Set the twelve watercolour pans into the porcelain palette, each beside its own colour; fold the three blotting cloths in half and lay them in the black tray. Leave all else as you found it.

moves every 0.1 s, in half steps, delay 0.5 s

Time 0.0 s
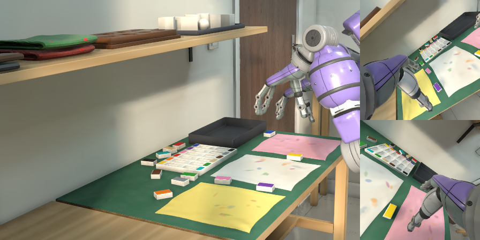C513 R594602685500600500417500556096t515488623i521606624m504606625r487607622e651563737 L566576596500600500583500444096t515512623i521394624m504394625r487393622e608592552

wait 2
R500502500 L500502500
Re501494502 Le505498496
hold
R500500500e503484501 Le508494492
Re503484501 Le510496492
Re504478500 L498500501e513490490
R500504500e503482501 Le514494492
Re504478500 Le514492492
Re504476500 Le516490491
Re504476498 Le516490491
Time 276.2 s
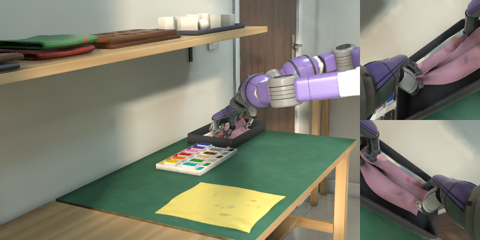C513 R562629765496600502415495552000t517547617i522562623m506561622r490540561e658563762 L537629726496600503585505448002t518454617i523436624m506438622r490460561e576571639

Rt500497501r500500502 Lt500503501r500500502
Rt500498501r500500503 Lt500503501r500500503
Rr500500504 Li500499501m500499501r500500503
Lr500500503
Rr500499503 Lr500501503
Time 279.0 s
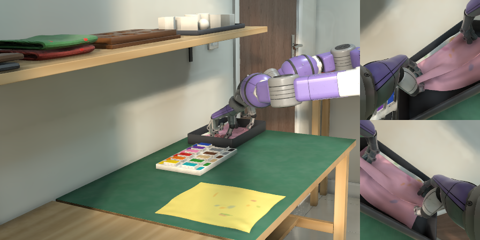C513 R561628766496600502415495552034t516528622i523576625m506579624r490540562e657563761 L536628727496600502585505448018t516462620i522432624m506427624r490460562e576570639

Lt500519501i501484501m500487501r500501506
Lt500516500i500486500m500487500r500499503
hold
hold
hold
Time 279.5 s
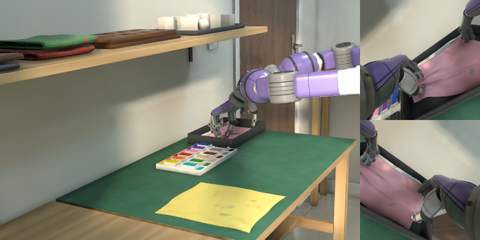C513 R561625766496600502415495552061t515509624i524585625m506585625r490540566e657561761 L536625727496600503585505448024t515471624i523433625m506430625r490459560e576568639

hold
hold
hold
hold
hold
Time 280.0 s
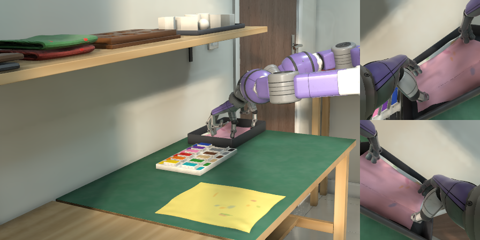C513 R561625766496600502415495552062t515508624i524585625m506585625r490540566e657561761 L536625727496600503585505448061t515492624i523415625m506415625r490460566e576568639

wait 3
R483498496504500505500 L494486492501500502500
R466500492506500510500 L488472481
R458506487 L481456469503500503500
R459512489 L479450465503500503500
R473514492 L481454469502500504500
R488514496 L487468479
R500510500 L494484490
R501506502
R501504502 L499500498500500500500
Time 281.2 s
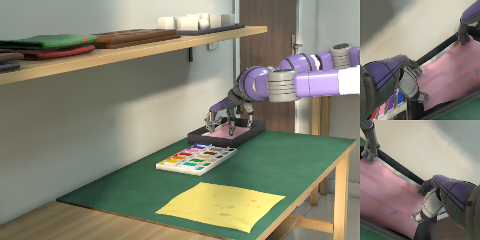C513 R555625765492600505415490552062t515508624i524585625m506585625r490540566e654563758 L534620723494600504585507448062t515492624i523415625m506415625r490460566e575566635

L500500500
R504504498
R507504497
R510502494
R512502493
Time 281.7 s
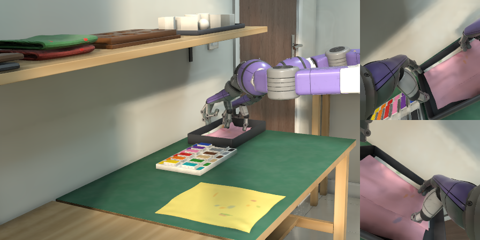C513 R552628764491599505415490552062t515508624i524585625m506585625r490540566e650565755 L531612719493600504585508448062t515492624i523415625m506415625r490460566e573563630

R512502493
R510502494t500498500
R507502497
Rt500497501
hold
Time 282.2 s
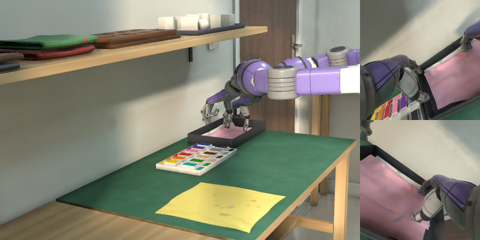C513 R553628763491599505415490552061t515510624i524585625m506585625r490540566e651564756 L531612719493600504585509448062t515492624i523415625m506415625r490460566e573563630

hold
R499504498
hold
hold
Rt500497499
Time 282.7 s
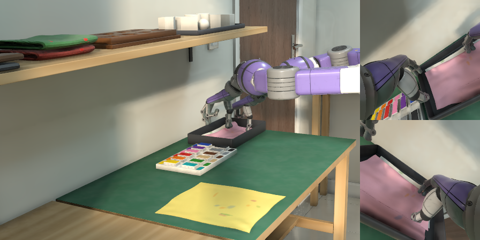C513 R555628762491599505415490552061t515509625i524585625m506585625r490540566e653564757 L531612719493600504585509448062t515492624i523415625m506415625r490460566e573563630

R500504500
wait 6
Rt501499500
hold
hold
hold
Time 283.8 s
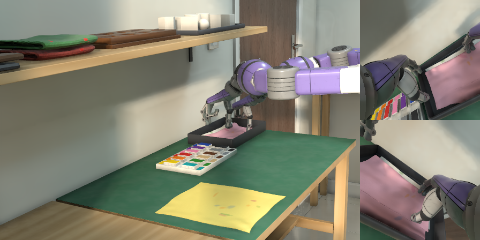C513 R555628762491600505415490552063t515507624i524585625m506585625r490540566e653564757 L531612719493600504585509448062t515492624i523415625m506415625r490460566e573563630

R496502502 L497502503t500499500i500501500m500501500
R491502504 L496502506t500497500i500503500m500502500
R486502508t500500501 L494504511t500493500m500503500r500500499
R484502509 L491504515t500498500m500502500
R484502509t500502501 L492504516501500502500t500494500i500503500m500503500
R486502508t500503500 L491502515t501485499i500508500m500508499r500500497
R489504509 L491504515t500499500i500501500m500501500r500500501
R492502506t500503500 L491504515t500491499i500506500m500506500r500500499
R494498502t500503500 L491504515t499505500i501500500m500500501r500500502
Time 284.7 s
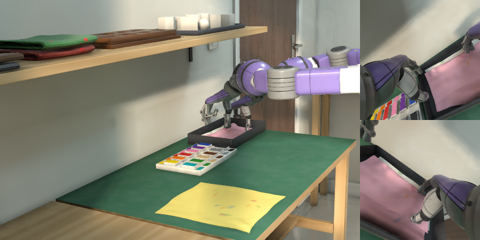C513 R553628763492600505415490552064t515506624i524585625m506585625r490540566e652564756 L530613720493600504585508448056t515488624i523417625m506417625r490459566e573563631

R496490502 L491504515t500501500i500503500m500502500
R497480503 L489504515m500501500
R497472503t500502500i500497500m500497500 L491504515t500499500i500503500m500503500e507496517
R497474508t500506500i500496500 L491504515501500502500t500494499m500503499r500500499
R496480512t501519498i499490500m500491499r500500497 L490502513t500499500m500502500r500501500
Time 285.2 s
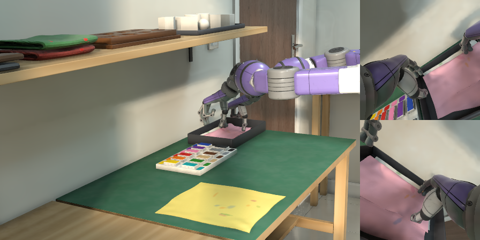C513 R550628764492600505415491552063t515507625i524585625m506585625r490540566e649565754 L528614724492600505585509448041t515479624i523423625m506423625r490460565e575564636

R495480519t500503500i500496500m500496500r499500500 L491504515t500496500i500503500m500502500
R495478524t500503500i500495500m500494500r500500501 L491504515t501487498i499508499m500507499r500500498
R494476526t499500500i500495500m500496500r500500502 L491504515t500498500i500503500m500503500r500499500
R495478526t500503500i500495500m500495500 L493502514t501491498i499505499m500505499r500499499
R496482521t500504500i500495500m500496500 L494502511t499505502i500499501m500500501r500500502
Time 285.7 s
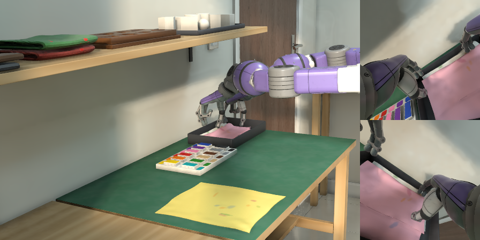C513 R550622766491599505415490552055t515512625i524582625m506583625r490540566e649563754 L525615728491600505585510448037t515479624i524426625m506426625r490459566e576564641

R497486514t500504500i500496500m500496500 L494502507t500497500i500502500m500502500r500501500
R497494508m500496500 L497502503t499505502i501498501m500499501r500500501
R499498503t501510498i500495499m500495499r500500498 L499502503t500503500
Rt500501500i500499500m500499500r500500499 L500502500
Rt500506499i500497500m500497500
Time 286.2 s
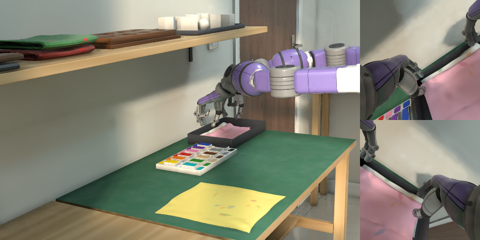C513 R548617772491600505415490552038t515521624i524573625m506574625r490540566e648561754 L523615731491600505585510448024t516471623i523432625m506431624r490459565e578565646

Rt499496501i500501501m500500501r500500501
hold
Ri500502500
Rm500501500
hold
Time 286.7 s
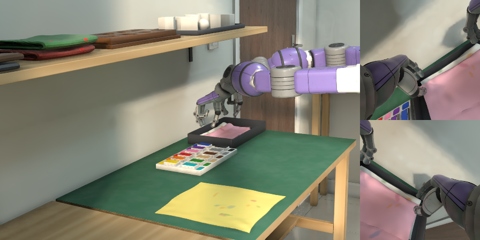C513 R548616773491599505415490552027t515527624i524568625m506569625r490540565e648561753 L523616732491599505585510448030t515476624i524431626m506431625r490459566e579565648

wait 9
R490516506506500510500 L492516506506500510500
R480532510513500521500 L486530508513500521500
R488544507516500524500 L491542504517500525500
R497540499514500524500 L500540500516500524500
R505532496510500518500 L506534498511500515500
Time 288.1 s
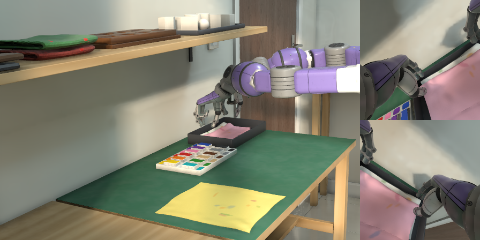C513 R548616773491599505415490552030t515524624i524569625m506569625r490540566e648561753 L523616732491599505585510448030t515476624i524431626m506431625r490459566e579565648

R503526497506500510500 L504528500506502508500
R500518500 L500518500
R499512498500500500500 L500512500e501500502
R506508498496500495500 L504506498497498497500
R509508496494500490500t501500500 L505506496494498490500
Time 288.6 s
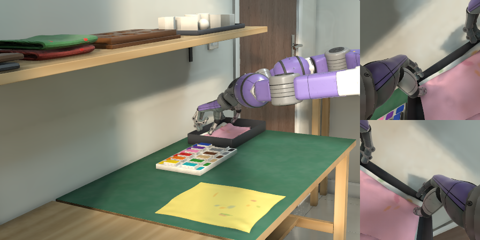C513 R545623775477596515418472550030t515524624i524569625m506570625r490540566e650566755 L520623733476596515582528450030t515476624i524431626m506431625r490459566e578571643

R509508496490500482500 L503508497489500483500
R507506495487500479500t501496501 L501508497487500479500t500503501
R504506498486500478500 L502508499486500478500
R500508500486500478500t500494501 L500508500487500479500t500505502
Rt500494501 L499506503492500486500t500506502
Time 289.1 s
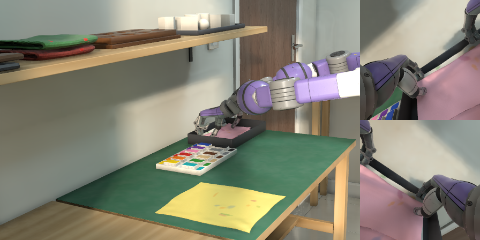C513 R546627774473595516419469550029t514526624i524569625m506570625r490540566e651569756 L521627733473595517581532450029t515474624i524431626m506431625r490459566e578573643

Rt499494501 Lt500507502
R500504500499500498500t500494501 L500506500t500507501
Lt500507501
Rt500494501 Lt500507501
Lt500507501
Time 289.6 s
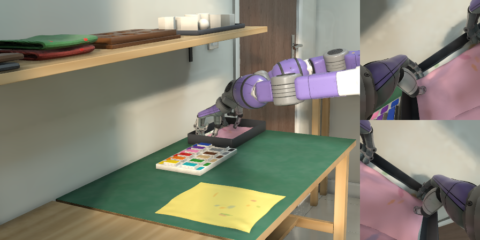C513 R548628773490599506416488552027t516527624i524569625m506570625r490540566e647566752 L522628732490599506584512448026t515472624i524431626m506431625r490459566e580571649

hold
Lt501507501
hold
Lt501507500
hold
Rt499497500 Lt501507500
hold
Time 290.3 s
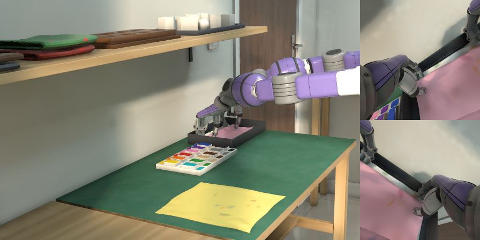C513 R548628773493600504415492552031t515524625i524569625m506570625r490540566e645567750 L522628732493600505585509448029t515475625i524431626m506431625r490459566e581571651

hold
L500506500t501504501
Rt500500501i500498500m500498500 Lt500502501i500504500m500502500
Rt500504500i500496500m500495500 Lt500497501i500507500m500505500
Rt500505500i500496500 Lt500496500m500505500
Rt500506500i500495500m500495500 Lt500495500i500507500m500505500
Rt500505500i500495500m500495500 Lt501494500i500507500m500505500
Rt500505500i500495500m500495500 Li500507500m500505500
Rt500505500i500495500m500495500 Lt501495500i500507499m500505500
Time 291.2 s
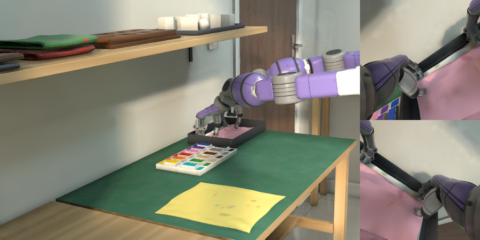C513 R548628773493600504415492552031t515524624i524569625m506569625r490540566e645567750 L522628732493600505585509448031t515477624i524431626m506431625r490459566e581571651

Rt500506500i500495500m500494500 Lt500495500i500508499m500505500
Rt500506500i500495500m500494500 Lt500494500i499507499m500505500
Rt500507499i500495500m500493499 Lt500498500i499507499m500506500
Rt500507499i500495500m500492499 Li499507498m500506499
Rt500507500i500494500m500492499 Lm500506499
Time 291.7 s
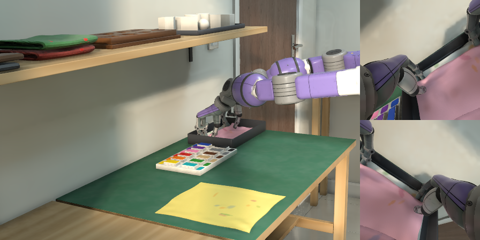C513 R548628773493600504415492552018t515529625i524562625m506562626r490540566e645567750 L523628732493600505585509448016t515471625i524442626m506439626r490459566e581571651

Ri500494500m500492499 Lm500507499
Rt500502499i499492498m499497498 L499506498
R501506502t501513496m499491496 Lt501489497i498502499m499504497
Rt504531488i496486494m498483491r500500498 Lt503471490i496510496m498511493r500500498
Rt507545477i494483491m497477486r500500497 Lt505457480i494518492m498518488r500500497
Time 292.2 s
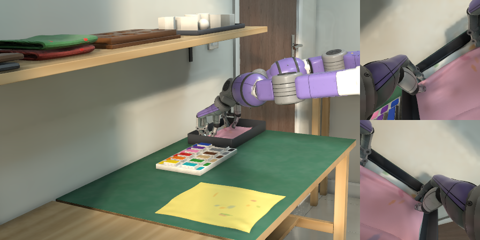C513 R548628773493600504415492552006t515535625i524556626m507557627r490540566e645567750 L522628732493600505585509448008t514470625i525449626m506446626r490459566e581571651

Rt508549472i493481490m498475484 Lt506458477i493521489m498519488
Ri493482490r500500497 Li493522488r500500497
Rr500500497 Lt506459476i493522488r500500497
Ri493480489 L497504499m498519488
Rr500500497 Lr500500497
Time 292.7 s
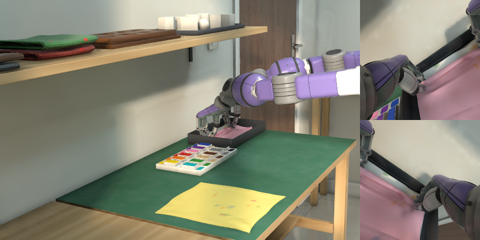C513 R548628773493600504415491552000t513535626i524547625m506553627r490540566e645566750 L523628732493600505585509448000t516465624i524451625m506451624r490459566e581571651

Rt509548472
Rr500501497 Lt505459476r500499497
Rr500501497 Lm498519487r500499497
hold
Rr500501498 Lr500499498
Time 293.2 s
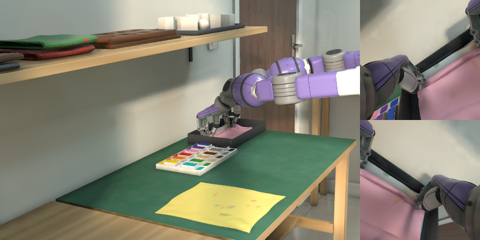C513 R548628772493600504415492552000t513537625i524548625m506554627r490540561e645566750 L523628732493600505585509448000t516462624i524451625m506452624r490459561e581571651

hold
Rr500502499 Lr499499499
R502502506 L497498499
R502496506 L497492499
R502488506 L499484498
R503480503 L501478497
R506474498 L505474496
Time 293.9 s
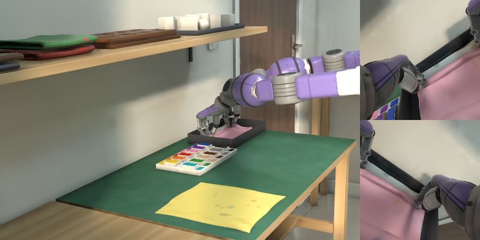C513 R548628772493600504415492552000t513537625i523548625m506554627r490542556e645566750 L523628732492600505585509448000t516462624i524451625m506453624r490458556e581571651

R506474498 L505474496
R504482498e507482506 L504482498
Re503488501 L502492499
R500498500
hold
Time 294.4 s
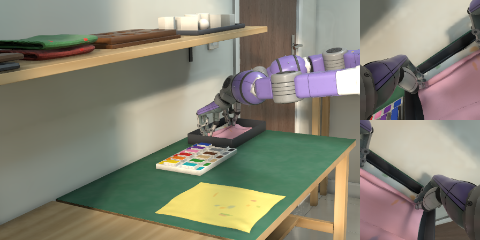C513 R548625773493600504415492552000t513537625i523548625m506553627r490544555e646565751 L523625732492600505585509448000t516462624i524451625m506453624r489457555e580569650

hold
hold
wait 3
R507490497501500502500 L507490495501500502500
R514480492502500506500 L514478492502500504500e487482475
R521466487505500507500 L521466487502500506500e485474463
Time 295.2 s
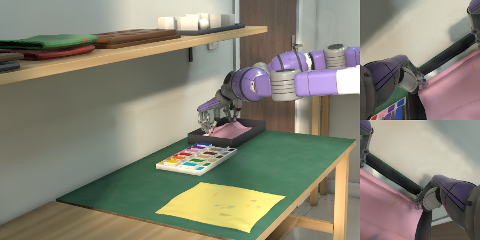C513 R549622772493600505415491552000t513537625i523548625m506553627r490544555e647562753 L523622732492600505585509448000t516462624i524451625m506453624r489457555e579568648

R528458484505500507500 L527460482505500507500
R530454483505500507500 L531456481505500507500
R531456481505500507500 L531456481505500507500
R531454481503500507500 L531454481503500507500
R531456481502500506500 L531456481502500506500
R535464479502500506500 L535462479502502506500
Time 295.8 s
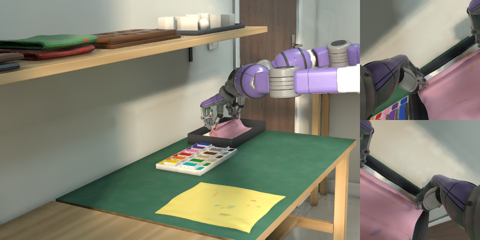C513 R552617771489599507416487552000t513537625i523548625m506553627r490544555e651559756 L527617730489599507585513448000t516462624i524451625m506453624r489457555e577565644

R537474478503500503500 L536474477502502504500e494482464
R533484480503500501500 L533484480503500501500
R524492486501500502500 L524492486
R514498492 L514498492500500500500
hold
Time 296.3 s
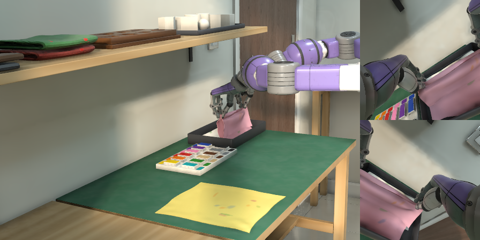C513 R560605766483598511417480552000t513537625i523548625m506553627r490544555e661551763 L534605725483598511583520449000t516462624i524451625m506453624r489457555e574560633

hold
hold
hold
hold
hold
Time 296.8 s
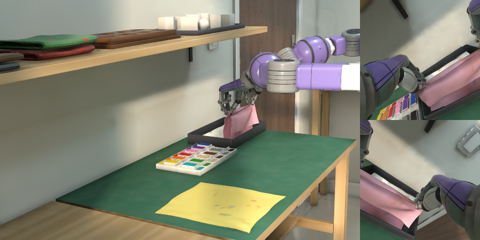C513 R566602762480597512417477552000t513537625i523548625m506553627r490544555e667549766 L541602721481597512583523449000t516462624i524451625m506453624r489457555e573557626

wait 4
R492504506 L491504504
R481510512 L480510510
R471516519 L471516519
R465518521 L465518521
R462518524 L462518524
R463518522 L463518522
R471514519 L471516519
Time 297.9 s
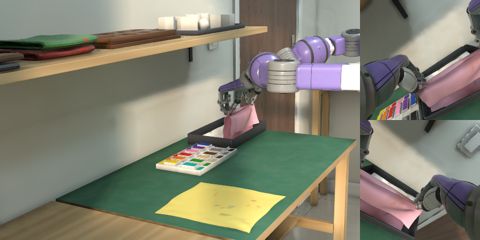C513 R565602763481597512417477551000t513537625i523548625m506553627r490544555e667549766 L540603722481597512583522449000t516462624i524451625m506453624r489457555e573558627

R481510512 L480510510e503500518
R496506502 L496504502
R510502492 L510500492
R522498485 L521500483
R528496480e522484512 L528498478
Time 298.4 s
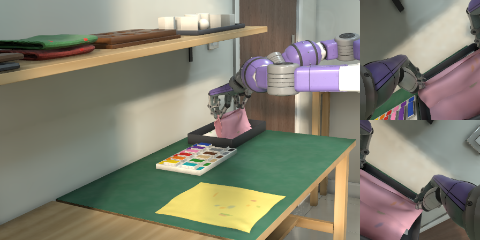C513 R556607768481598511417478551000t513537625i523548625m506553627r490544555e660553763 L531607727481598512583522449000t516462624i524451625m506453624r489457555e574561634

R531498476e522486512 L531498476
R531500476 L531498474
R529500477 L529500475
R529498477 L529500477
R525498481 L525500481
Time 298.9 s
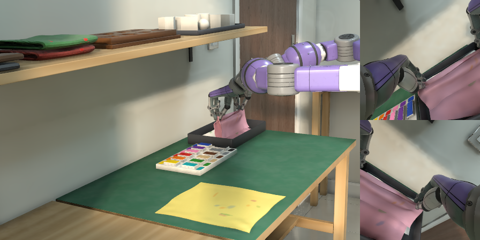C513 R557608767481597512417477551000t513537625i523548625m506553627r490544555e660554763 L532608726481597512583522449000t516462624i524451625m506453624r489457555e574561633

R519500488 L516500487
R508502494 L508500492
hold
hold
hold
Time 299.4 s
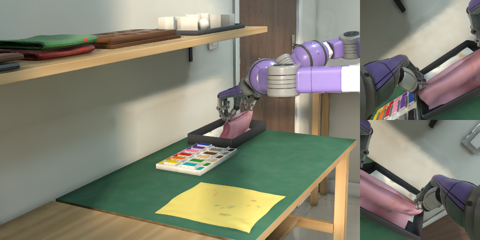C513 R565607761480597512417477551000t513537625i523548625m506553627r490544555e665551766 L540608720481597512583523449000t516462624i524451625m506453624r489457555e573561626

hold
hold
hold
hold
hold
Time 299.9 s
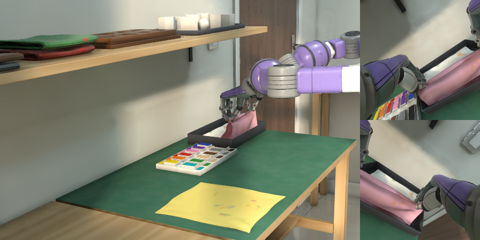C513 R567608760481597512417477552000t513537625i523548625m506553627r490544555e667551766 L541608718481597512583522449000t516462624i524451625m506453624r489457555e572561624

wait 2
R496504502 L496504502
R492508506 L492508506
R485516511 L485516511
R480520515 L480520515
R476524516503500501500 L476524516502500504500e502508516
R475526519503500503500 L473528518
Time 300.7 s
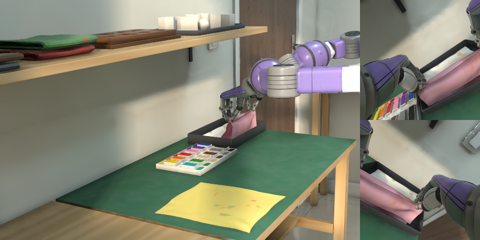C513 R567608760481597512417477551000t513537625i523548625m506553627r490544555e667551766 L541608719481597512583522449000t516462624i524451625m506453624r489457555e572561624

R473530520502500506500 L473528520502500506500
R473528520502500506500 L475528519504500505500
R477528518 L476526516504500505500
R482524514504500505500 L479524513
R488516512 L487518510502500504500
